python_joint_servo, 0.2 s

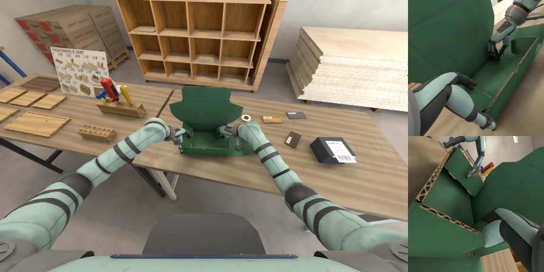R joints 30 17 -19 78 65 -59 -26, 554 -93 23, 26 12 -96, 55 80 25, 0, tips 15 37 102, 17 46 104, 5 46 103. L joints 35 36 -40 100 64 -73 54, 479 90 64, -13 -24 -96, -93 37 3, 78, tips 13 6 104, 17 -85 105, 3 -84 106. Torso joints 334. Base. Head 0 49. Camera 91 0 608, 62 0 -78, 0 -100 0
right.servo_j([0.523, 0.292, -0.335, 1.358, 1.136, -1.037, -0.448])
right.gripper.move(0.000)
right.move_thumb(0.015, 0.037, 0.102)
right.move_index(0.017, 0.046, 0.104)
right.move_middle(0.005, 0.046, 0.103)
left.servo_j([0.618, 0.626, -0.703, 1.744, 1.117, -1.269, 0.948])
left.gripper.move(0.078)
left.move_thumb(0.013, 0.006, 0.104)
left.move_index(0.017, -0.085, 0.105)
left.move_middle(0.003, -0.084, 0.106)
torso.move(0.334)
base.move(0.000, 0.000, 0.000)
head.move(0.001, 0.854)

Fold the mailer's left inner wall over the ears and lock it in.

right.servo_j([0.526, 0.286, -0.337, 1.331, 1.138, -1.027, -0.464])
right.move_thumb(0.022, 0.056, 0.092)
right.move_index(0.017, 0.024, 0.090)
right.move_middle(0.005, 0.038, 0.099)
left.servo_j([0.663, 0.634, -0.730, 1.698, 1.206, -1.311, 0.886])
left.gripper.move(0.080)
left.move_thumb(0.012, 0.008, 0.104)
left.move_index(0.017, -0.087, 0.105)
left.move_middle(0.002, -0.085, 0.107)
